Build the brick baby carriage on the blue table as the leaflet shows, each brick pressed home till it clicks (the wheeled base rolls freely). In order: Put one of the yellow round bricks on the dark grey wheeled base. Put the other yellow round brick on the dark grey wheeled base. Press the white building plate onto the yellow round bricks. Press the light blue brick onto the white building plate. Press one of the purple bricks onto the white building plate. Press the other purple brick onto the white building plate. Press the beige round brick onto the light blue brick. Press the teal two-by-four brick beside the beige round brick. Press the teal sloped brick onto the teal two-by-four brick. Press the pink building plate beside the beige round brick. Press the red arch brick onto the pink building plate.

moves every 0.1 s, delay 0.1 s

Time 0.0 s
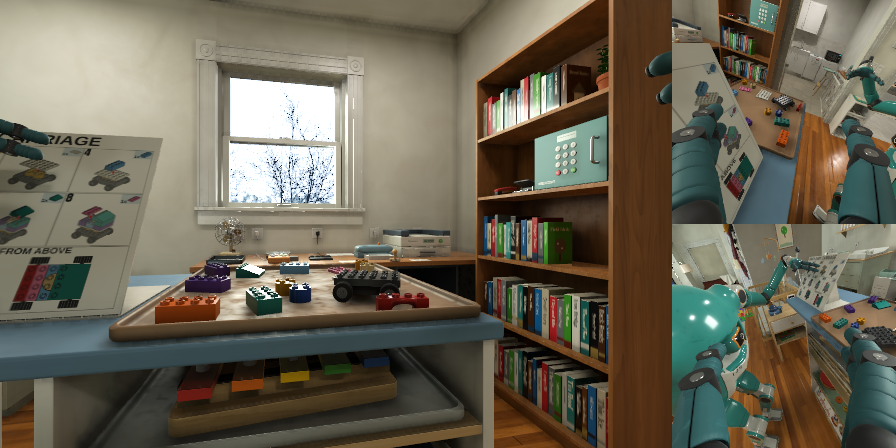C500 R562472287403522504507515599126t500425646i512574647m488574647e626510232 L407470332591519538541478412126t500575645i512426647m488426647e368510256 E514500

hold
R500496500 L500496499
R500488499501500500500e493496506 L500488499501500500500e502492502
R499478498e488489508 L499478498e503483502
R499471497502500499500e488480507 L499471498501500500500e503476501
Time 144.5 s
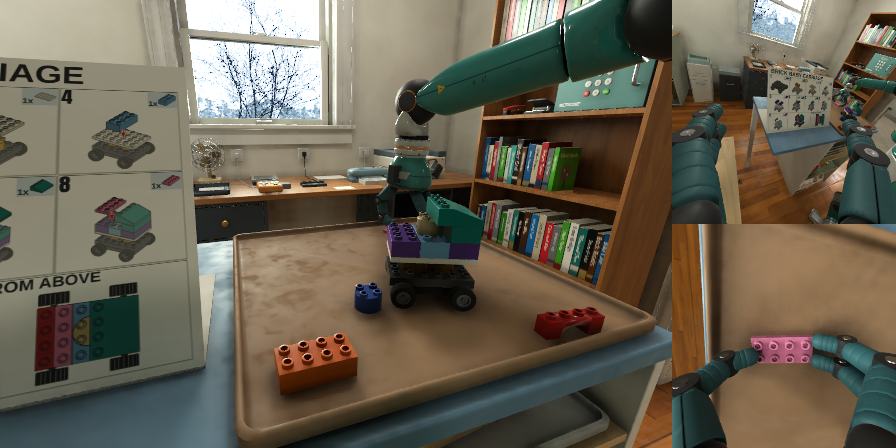C517 R532548388498600504558505419053t500466631i512536634m488535634e581472331 L363470200515519597597478490126t500575645i512426647m488426647e410508127 E455517

Rt500515495i500486496m500486496
Rt500515495i500488497m500488497
Rt500516494m500489497
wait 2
R499489497500501500500
R498475491500503500500
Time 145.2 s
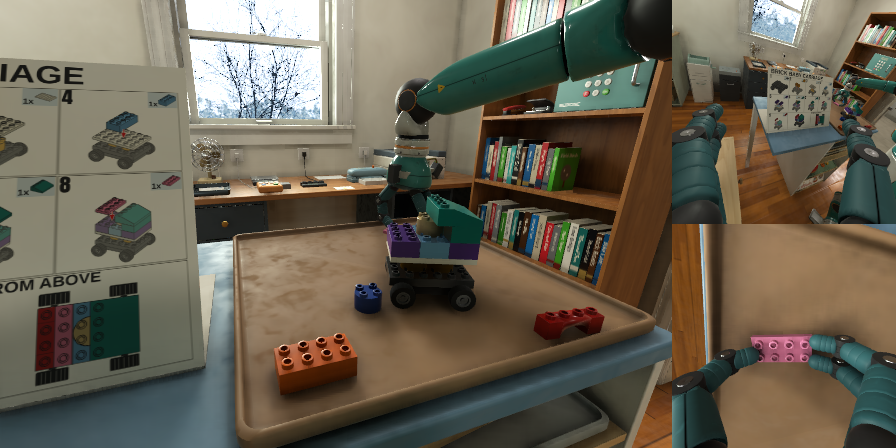C517 R532548388498600504558505419050t500466633i512533633m488533633e581472331 L363470200515519597597478490126t500575645i512426647m488426647e410508127 E455517

R495465481501507501500
R493465471500512501500
R492465465499515500500
R491466462499516500500
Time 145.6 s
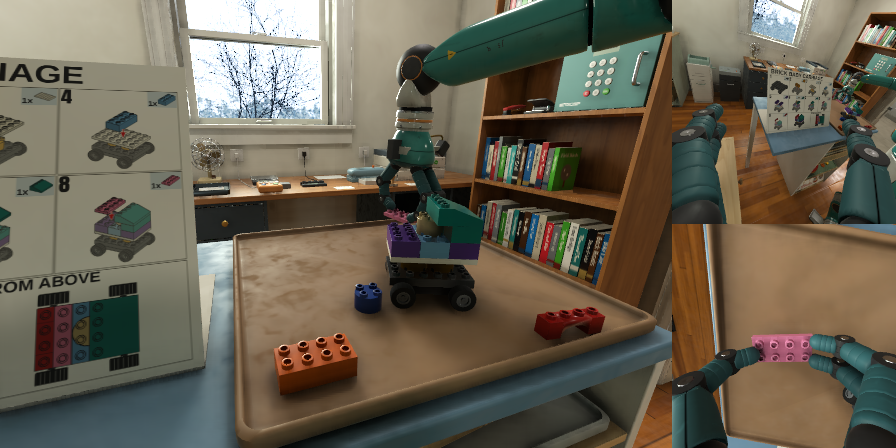C517 R530536381497600506549506413050t500466633i512533634m488533634e587465329 L363470200515519597597478490126t500575645i512426647m488426647e410508127 E455517

R491466462499516500500
R491466462499516500500
R491467461499516500500
R490470460499516501500
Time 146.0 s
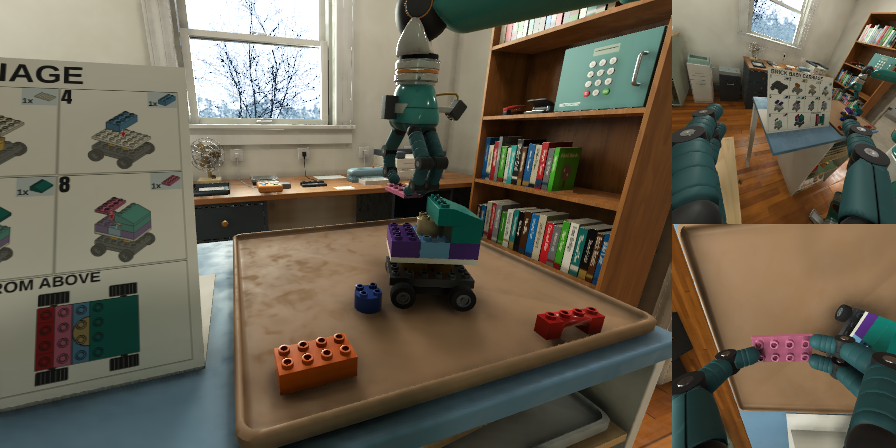C517 R526521365499600506527506404050t500466633i512533634m488533634e592457325 L363470200515519597597478490126t500575645i512426647m488426647e410508127 E455517

R490481456499516501500
R489493453499516500500
R489506456499515500500
R490514463499512500500
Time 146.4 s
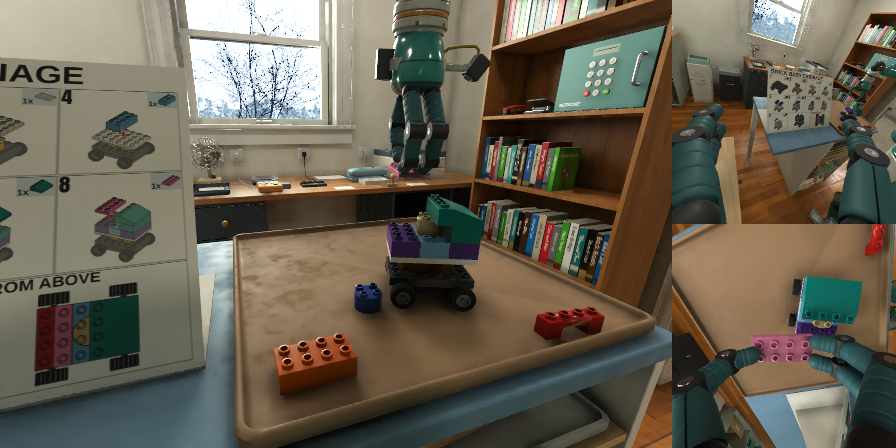C517 R522512346500600507504507400050t500466633i512533634m488533634e594453322 L363470200515519597597478490126t500575645i512426647m488426647e410508127 E455517

R494520477499507500500
R498522491
R500515498
hold
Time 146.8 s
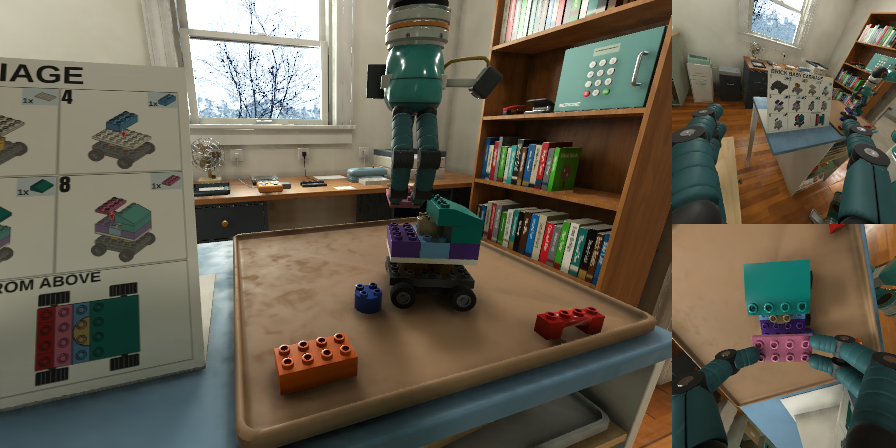C517 R519520336500600507492507401050t500466633i512533634m488533634e593455324 L363470200515519597597478490126t500575645i512426647m488426647e410508127 E455517

hold
Rt500516493m500488497
R500501501
R501506503499500500500
R502511504
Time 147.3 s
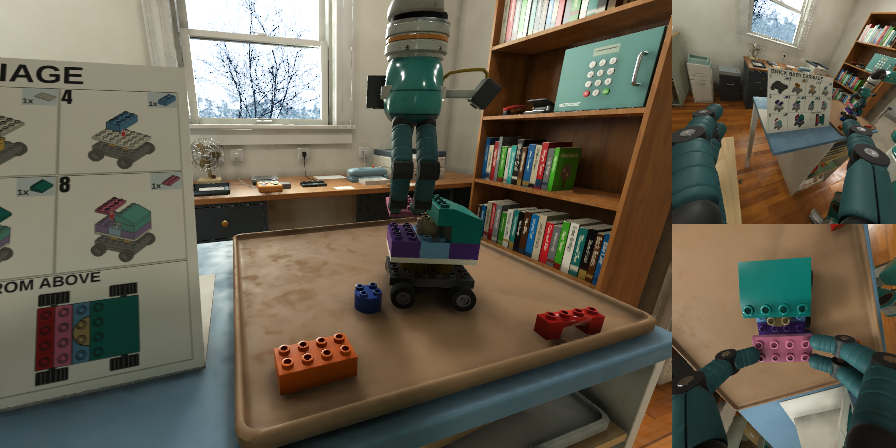C517 R519521336500600507492507401050t500467632i512534634m488534634e593456324 L363470200515519597597478490126t500575645i512426647m488426647e410508127 E455517

R502513503499501500500
R502511501499501500500
R501507500
R500502500
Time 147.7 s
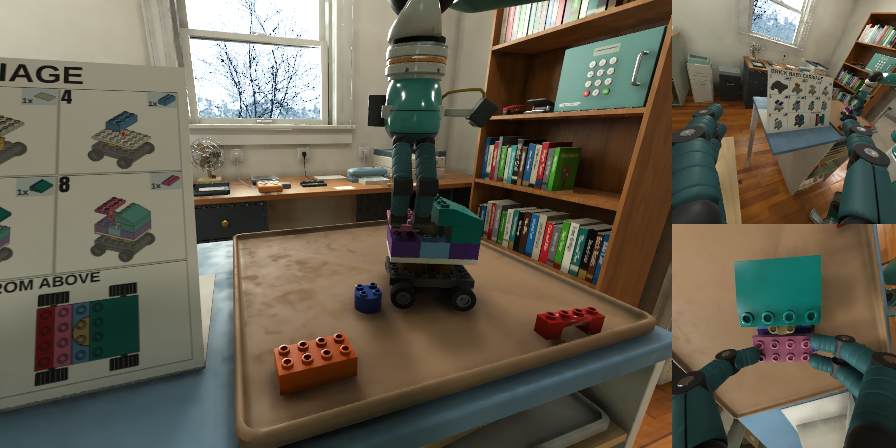C517 R520526337500600505492505400050t500467632i512534634m488534634e593457324 L363470200515519597597478490126t500575645i512426647m488426647e410508127 E455517

hold
hold
R500500500499500500500
R501501500
R501502500499500501500
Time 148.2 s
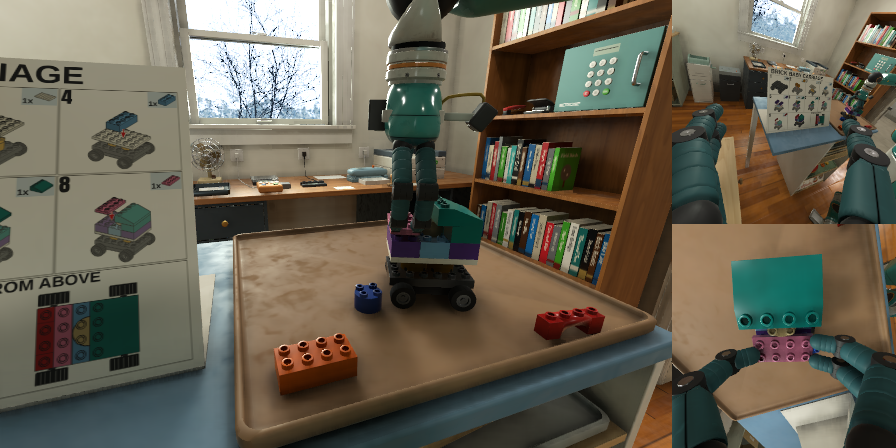C517 R520526337500600504492504400050t500467632i512534634m488534634e593457324 L363470200515519597597478490126t500575645i512426647m488426647e410508127 E455517

R501503500
R500503500
R500503500
R500502499
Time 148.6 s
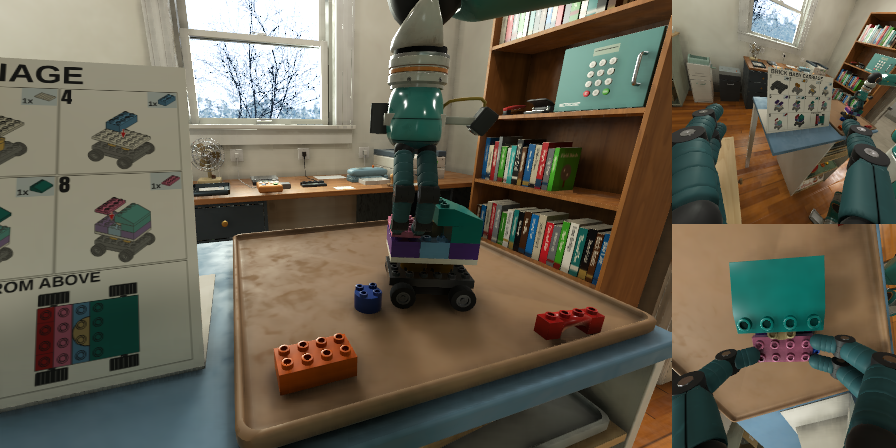C517 R521527337499600503492503400050t500467632i512534634m488534634e594457324 L363470200515519597597478490126t500575645i512426647m488426647e410508127 E455517

R500502499
R500503499
R500504500
hold
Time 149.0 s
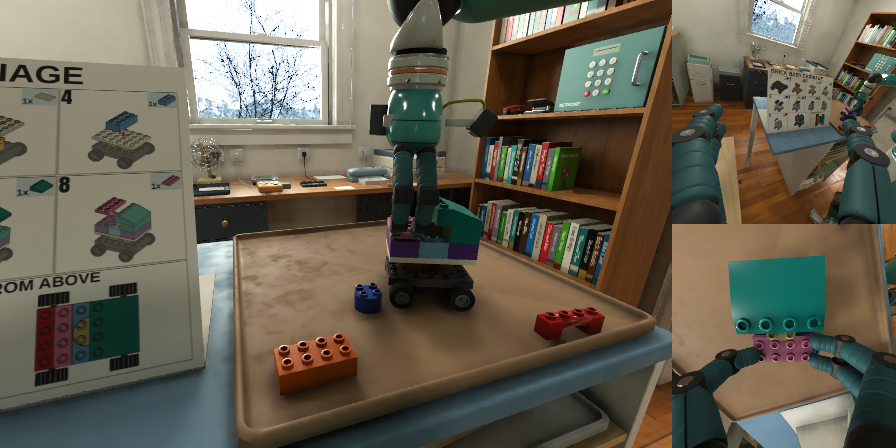C517 R520528337499600504492504400050t500467632i512534634m488534634e594457324 L363470200515519597597478490126t500575645i512426647m488426647e410508127 E455517

hold
hold
R501506499499500501500
R501509500499500502500
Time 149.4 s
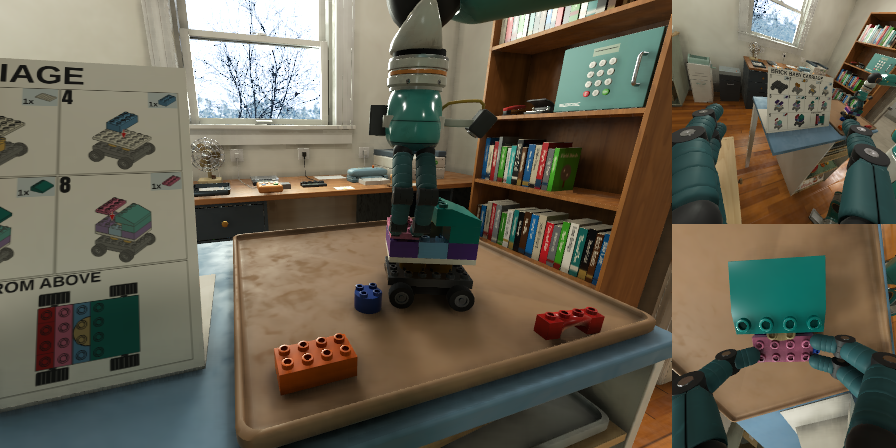C517 R520528337499600504492503400050t500467632i512534634m488534634e594457324 L363471200515519597597478490126t500575645i512426647m488426647e410508127 E455517

R502512500
R501514499
R501515499t500514495i500487496m500487496
R502517500
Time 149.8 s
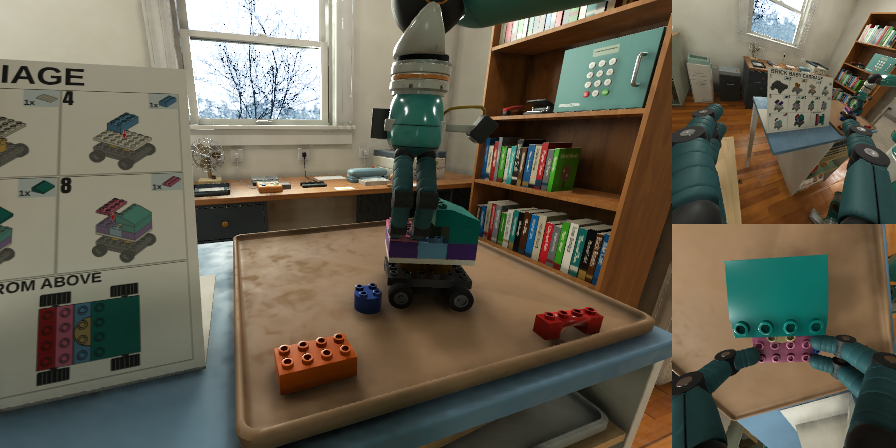C517 R520529337497600503492503400050t500467631i512534633m488534634e595457324 L363471200515519597597478490126t500575645i512426647m488426647e410508127 E455517

R502516500
hold
hold
hold
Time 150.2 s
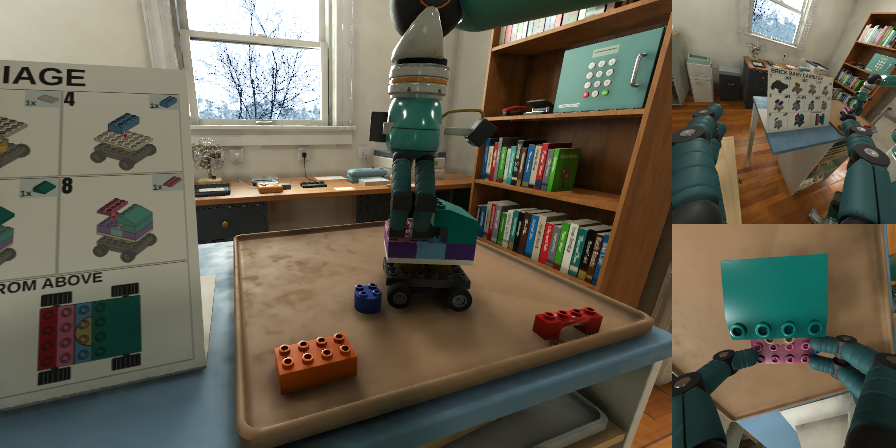C517 R520529337497600503491503400051t500466630i512534631m488533632e594458324 L363471200515519597597478490126t500575645i512426647m488426647e410508127 E455517

hold
R501506500
R500499500500500500500t500512498i500491499m500491498
R499498500t500504499i500497499m500497499
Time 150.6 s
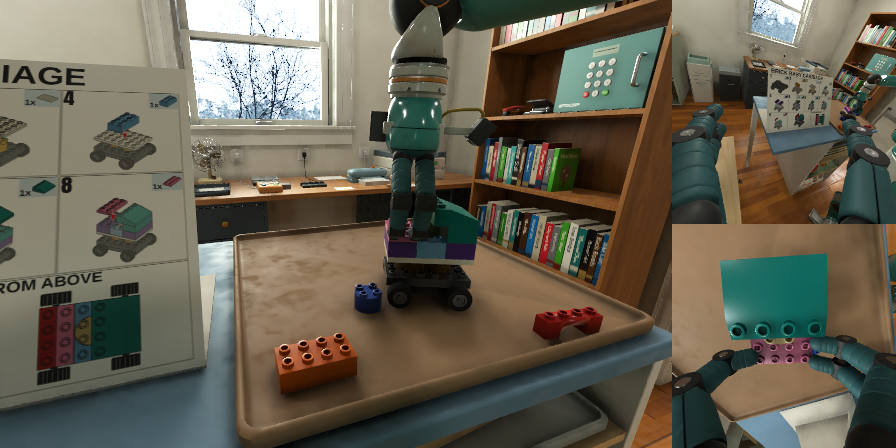C517 R520529337498600503491503400051t500466630i512533632m488533632e594458324 L363471200515519597597478490126t500575645i512426647m488426647e410508127 E455517

Rt500499500i500501500m500501500
Rt500498501i500502503m500502503
R500499500t500496504i500503504m500504505
Rt500495506i500504506m500504506
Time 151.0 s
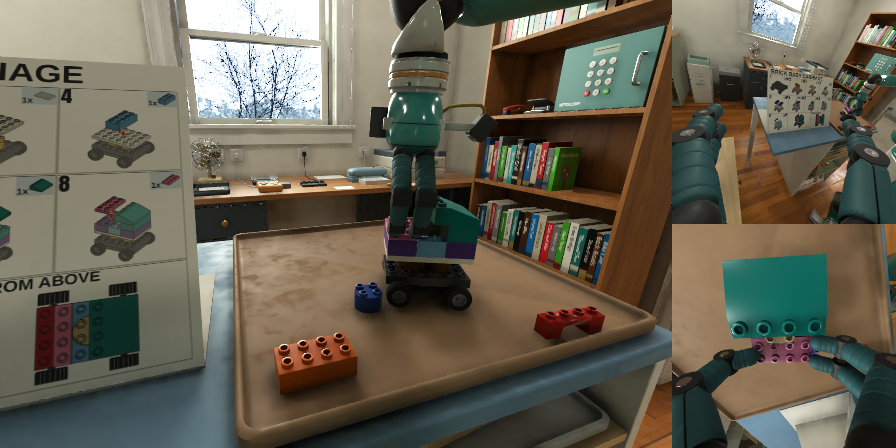C517 R520528336497600503491503400052t500466631i512534633m488534633e594457324 L363470200514519597597478490126t500575645i512426647m488426647e410508127 E455517

Rt500495507i500504506m500503505
Rt500494506m500502503
Rt500494504
Rt500496501
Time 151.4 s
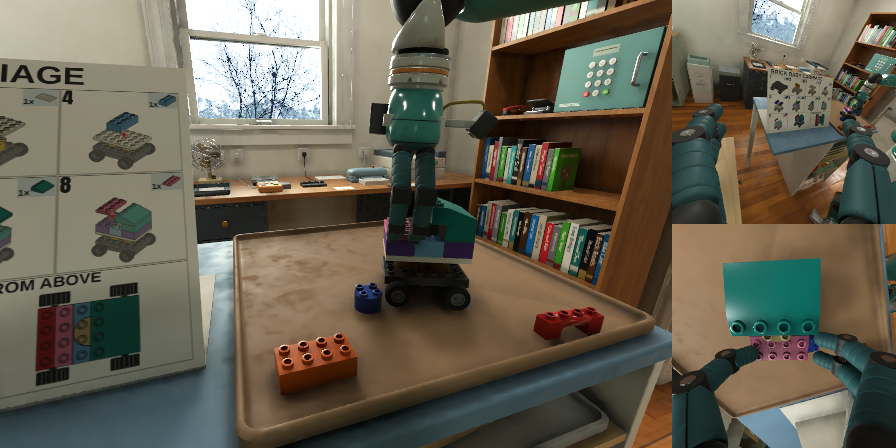C517 R520527336497600504491504400058t500464637i512540640m488539640e595457324 L363470200515519597597478490126t500575645i512426647m488426647e410508127 E455517

Rt500498499
hold
R501502500
R500488500t500497501
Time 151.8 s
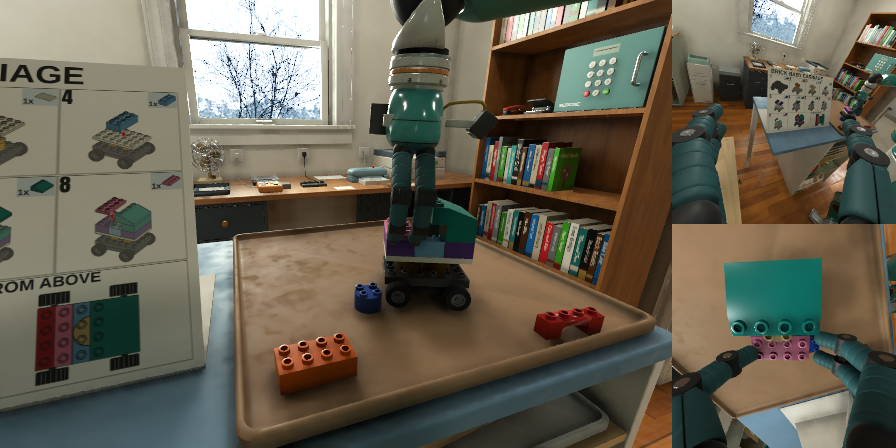C517 R520528336497600504491504400060t500463636i512540641m488540640e594457323 L363470200515519597597478490126t500575645i512426647m488426647e410508127 E455517

R500473500t500497502e502488497
R500462500t500498503
R500457499
R500462499
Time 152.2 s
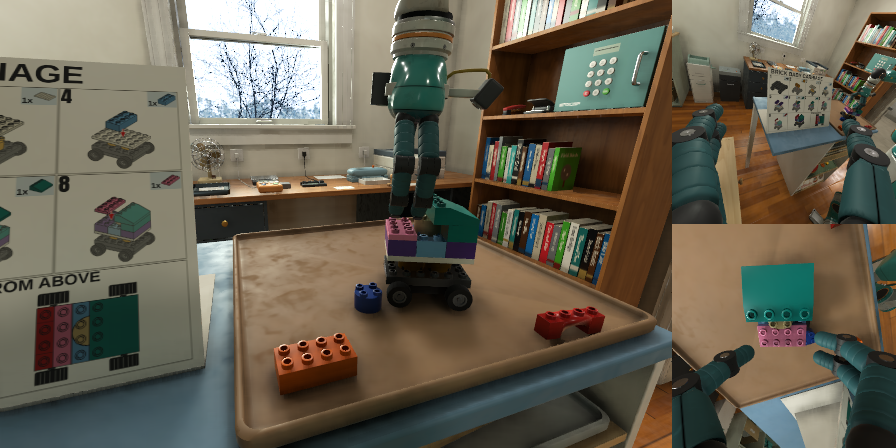C517 R520518336497600504491503400063t500459638i512540641m488540640e595453322 L363470200515519597597478490126t500575645i512426647m488426647e410508127 E455517

R500471500
R500485500
R500495500
hold
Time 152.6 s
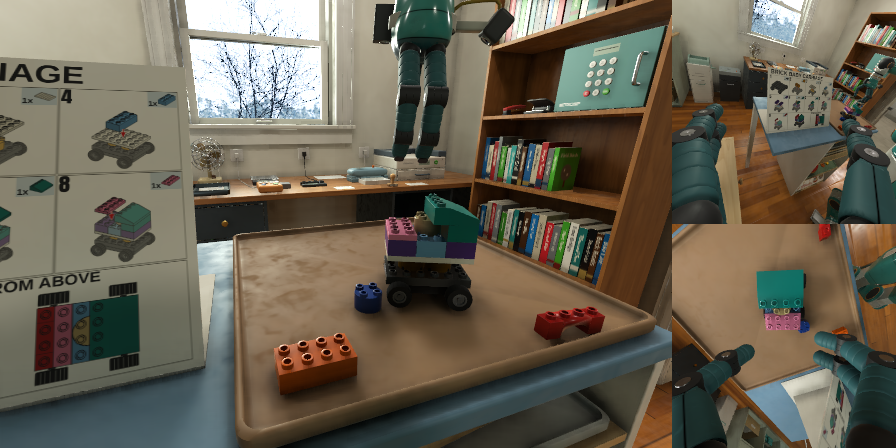C517 R520505336497600503491503400063t500459639i512540641m488540640e595451321 L363470200515519597597478490126t500575645i512426647m488426647e410508127 E455517

hold
B497502500
B488509500
B478516501
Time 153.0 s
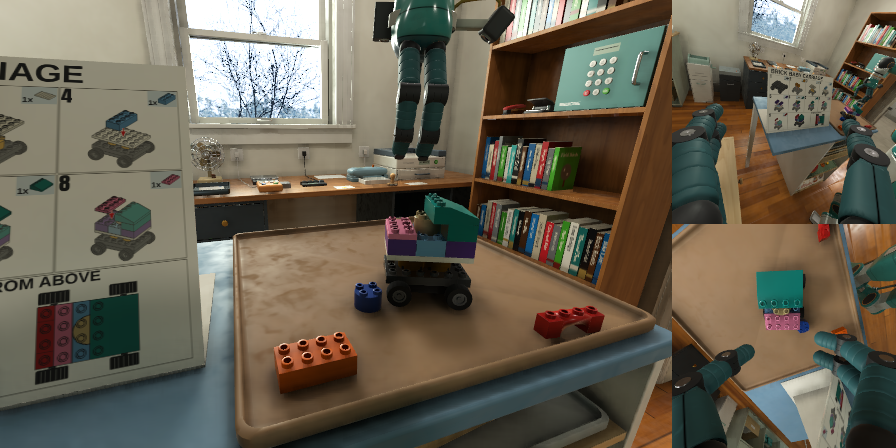C517 R520505336497600503491503400063t500459639i512540641m488540640e595451321 L363470200515519597597478490126t500575645i512426647m488426647e410507127 E455517

B473520502
B477517502
B487509501
hold
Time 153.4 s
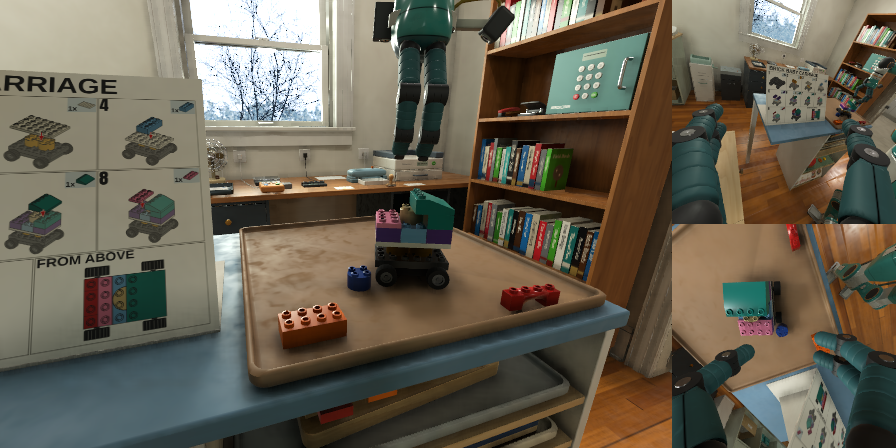C517 R520505336497600504491504400063t500459639i512540641m488540640e595451324 L363470200514518597597478490126t500575645i512426647m488426647e410508129 E455517

hold
hold
hold
hold
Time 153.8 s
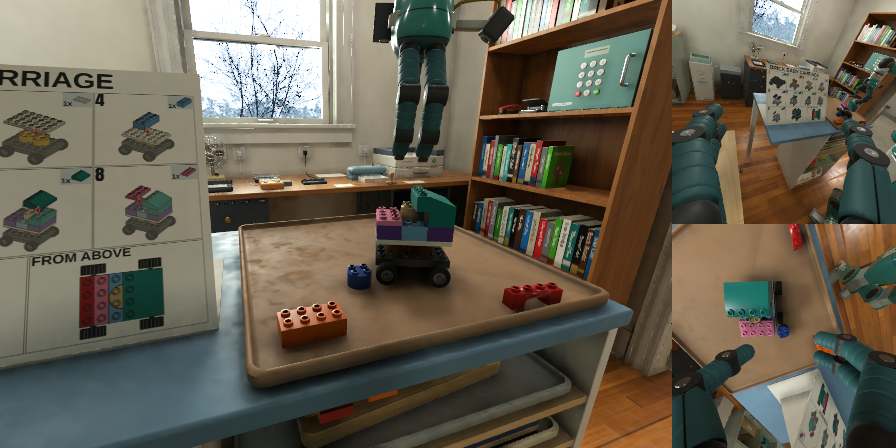C517 R520505336497600503491503400063t500459639i512540641m488540640e595451321 L363470200515519597597478490126t500575645i512426647m488426647e410508127 E455517

hold
hold
hold
hold
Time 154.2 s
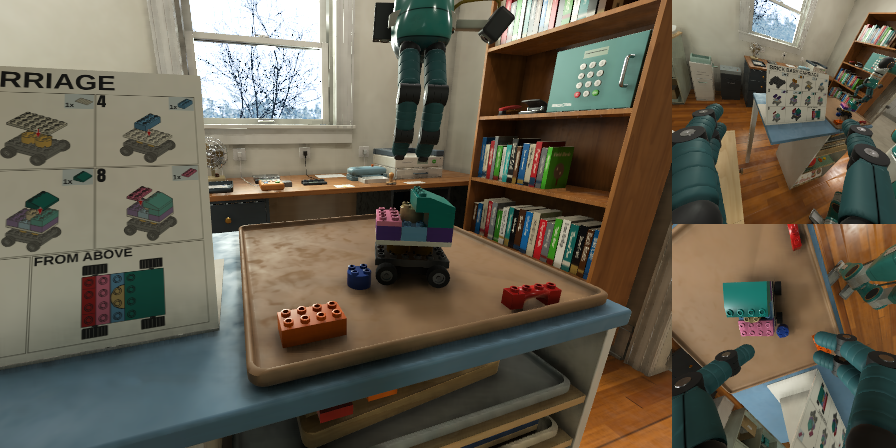C517 R520505336497600503491503400063t500459639i512540641m488540640e595451321 L363470200515519597597478490126t500575645i512426647m488426647e410508127 E455517

hold
Rt500496502i500503502m500503502
Rt500486506i500512505m500511505
Rt500478507i500520507m500520507
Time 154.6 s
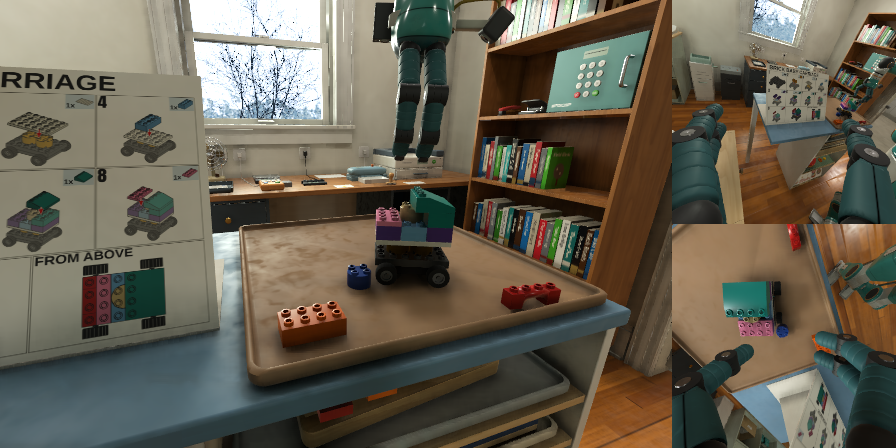C517 R520505336497600503491503400065t500458640i512541641m488540641e595451321 L363470200515519597597478490126t500575645i512426647m488426647e410508127 E455517

Rt500473504i500527504m500528504
Rt500483501i500518502m500519502
Rt500491500i500511500m500510500
Rt500494499i500505499m500505499
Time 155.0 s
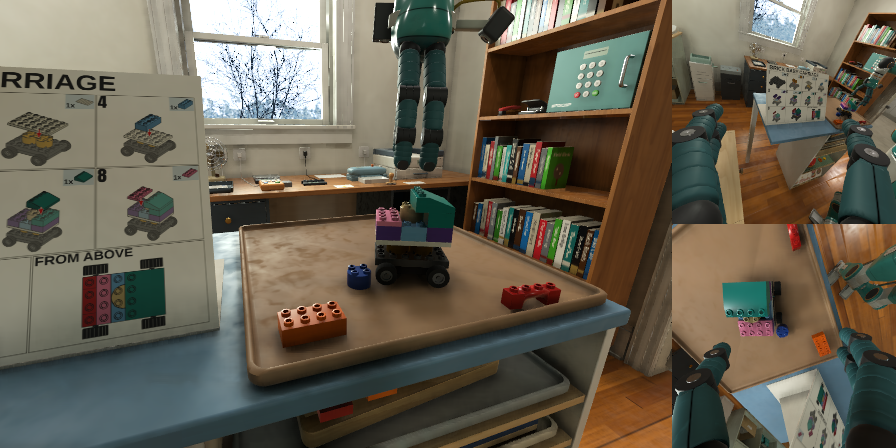C517 R520505336497600503491503400122t500430647i512569648m488569647e595451321 L363470200515519597597478490126t500575645i512426647m488426647e410508127 E455517

Ri500503499
R501500500t500501499i500499499m500499499
R507501499499494500500t500512500i500490500m500489500
R516502498498486500500i500488500m500488500
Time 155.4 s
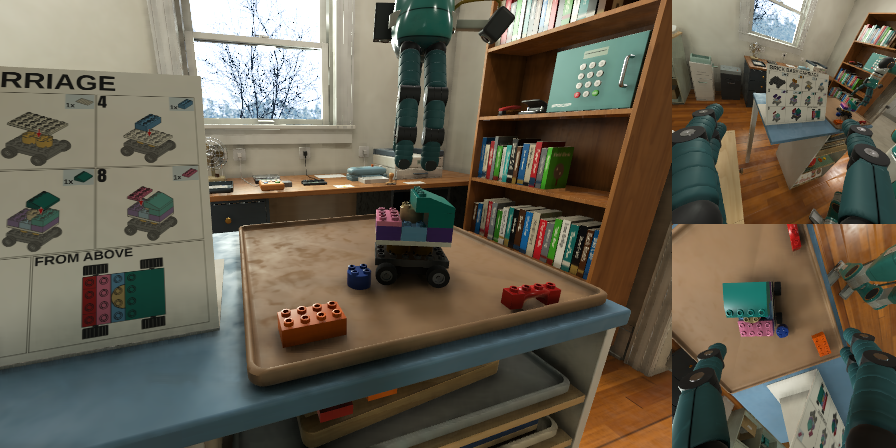C517 R520505336497600503492503400126t500427646i512571647m488571647e595451321 L363470200515519597597478490126t500575645i512426647m488426647e410508127 E455517

R522503497498482500500t500510500i500489500m500488500
R523503497498481499500t500507499i500490499m500489499
R522503497498480499500t500506500i500489500m500489500
R521503497498481499500t500506500i500489500m500488500
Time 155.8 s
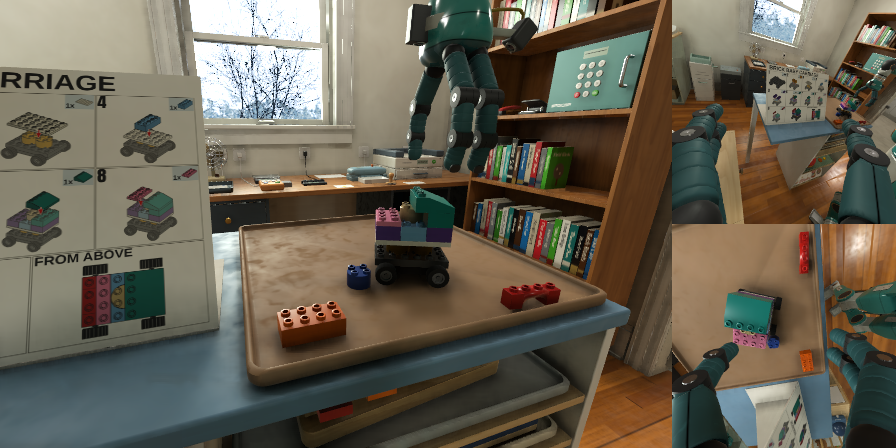C517 R528506335497600499515500401101t500439646i512558647m488557647e602448316 L363470200515519597597478490126t500575645i512426647m488426647e410508127 E455517

R522503497498481499500t500507500i500490500m500494500
R522503497498481498500t500508500i500496500m500495500
R522502498498481498500t500508499i500497500m500497500
R522503497498481498500t500498500i500498500
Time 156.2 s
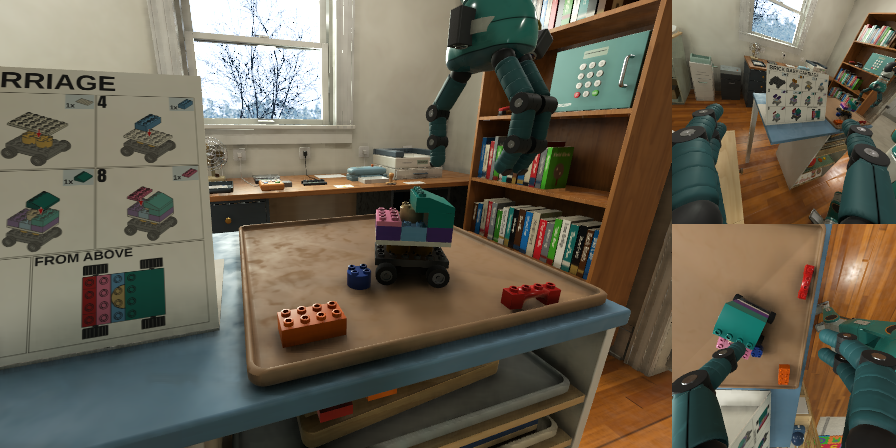C517 R539507333500600495546496411081t500449646i512546647m488546646e607445310 L363470200515519597597478490126t500575645i512426647m488426647e410508127 E455517

R522503497499481498500t500505500i500491500m500492500
R522503497499481498500t500503500i500499500m500499500
R522503497498481498500i500498500m500499500
R522504497498481498500t500502500i500503500m500503500
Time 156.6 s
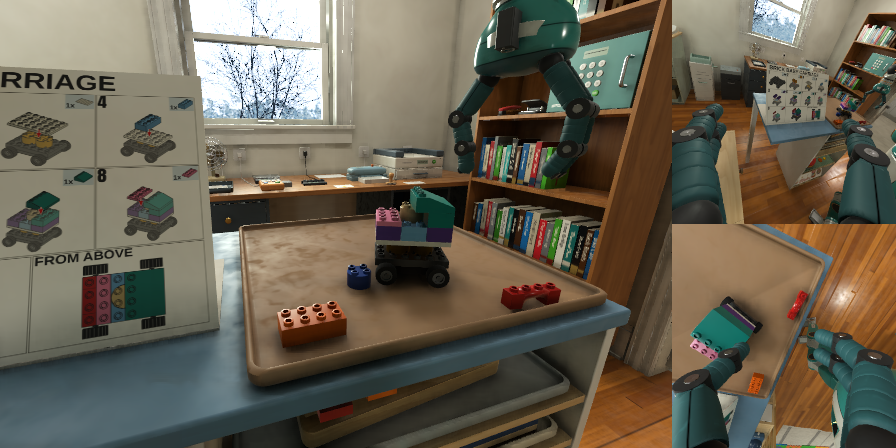C517 R548509332504600493568492428072t500453646i512542647m488542647e612442303 L363470200515519597597478490126t500575645i512426647m488426647e410508127 E455517

R520507497499481498500
R517511498499481498500
R515515498500481497500e504501496
R512518498500481497500
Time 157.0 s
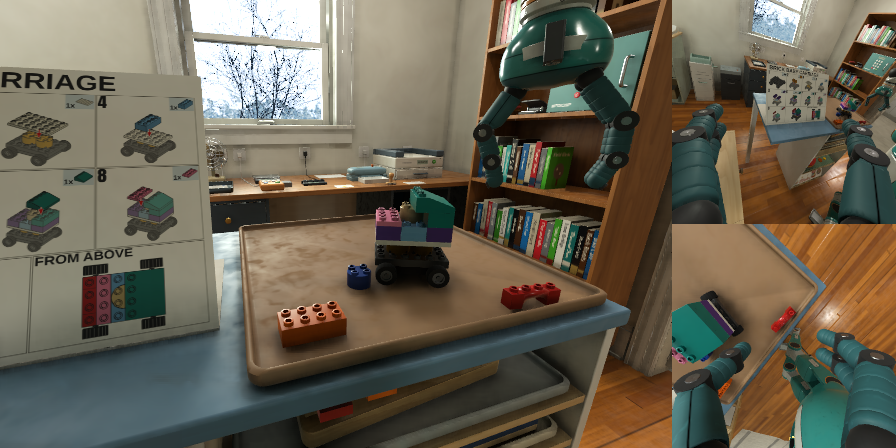C517 R557512331509599493586488450073t500454646i512544647m488544647e614440299 L363470200515519597597478490126t500575645i512426647m488426647e410508127 E455517

R510519499500481497500
R511520499499481497500
R510520498500481498500
R510520498501481498500
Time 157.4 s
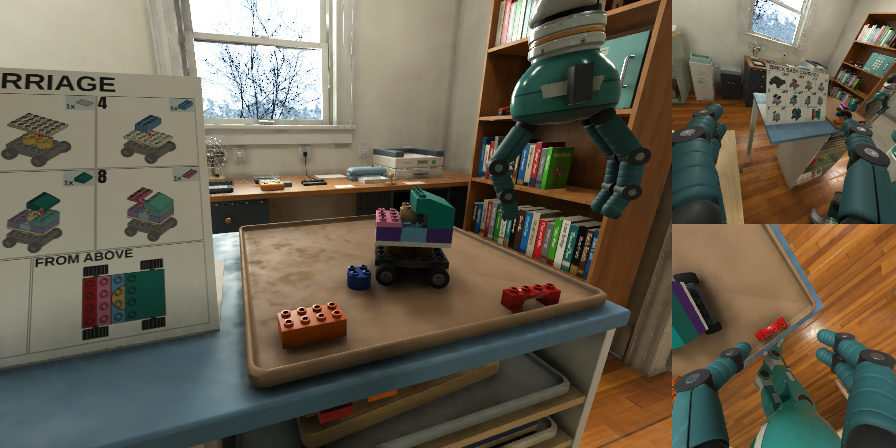C517 R562521330515599495596484476073t500454646i512544647m488544647e615441298 L363471200515519597597478490126t500575645i512426647m488426647e410508127 E455517

R511520498501481497500
R511519499500481497500
R510519498500481497500
R509518498501482498500
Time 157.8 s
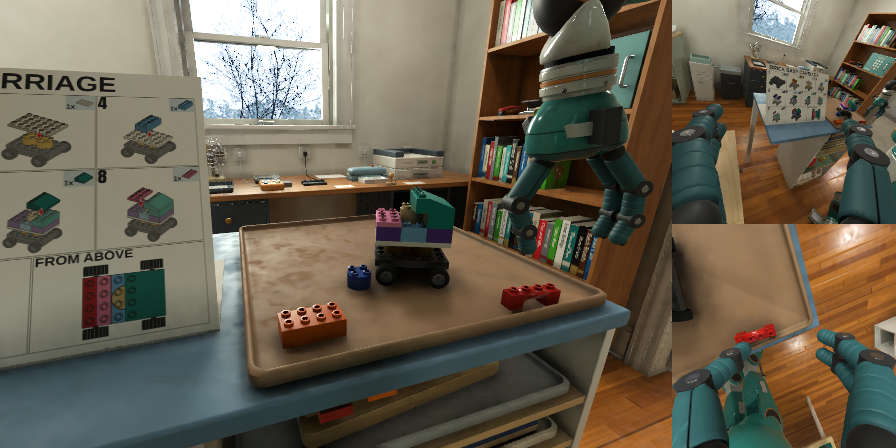C517 R566529330519598500598481504073t500454646i512544647m488544647e615440298 L363471200515519597597478490126t500575645i512426647m488426647e410508127 E455517

R506513498501488499500
hold
hold
hold
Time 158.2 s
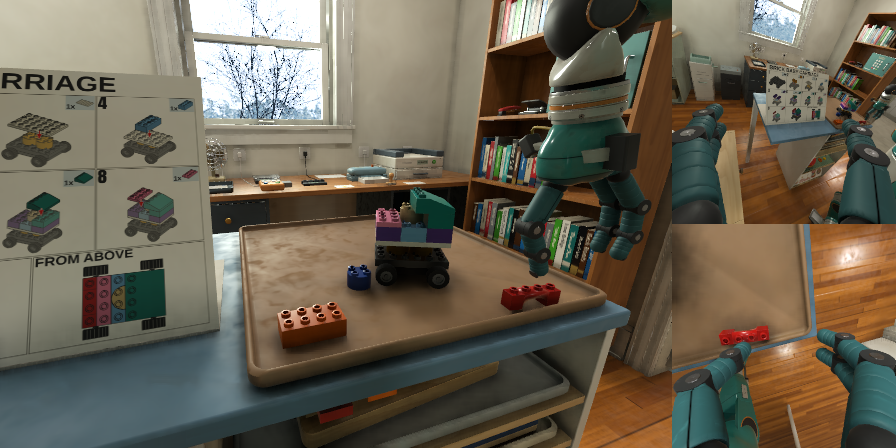C517 R568534329520598504596479518073t500454646i512544647m488544647e615440298 L363471200515519597597478490126t500575645i512426647m488426647e410508127 E455517

hold
R500506501
R500511502
R500513501
R500510500
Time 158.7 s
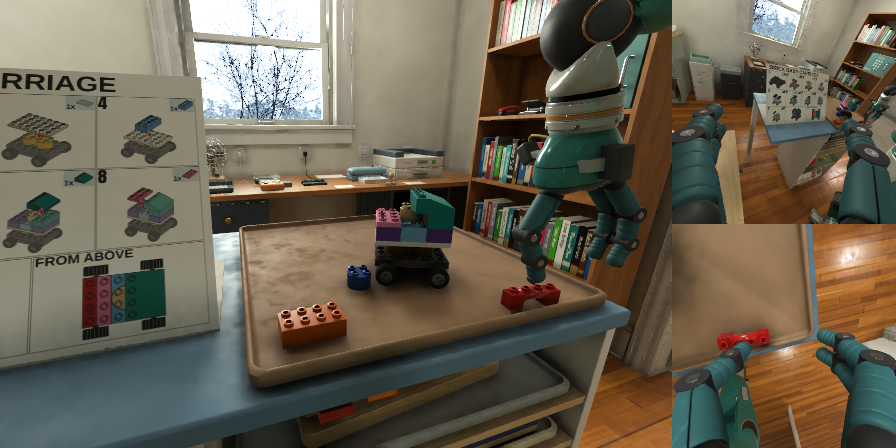C517 R568537330520598504596479518073t500454646i512544647m488544647e614441299 L363471200515519597597478490126t500575645i512426647m488426647e410508127 E455517

R500506500
hold
R495502502
R490502504t500498500
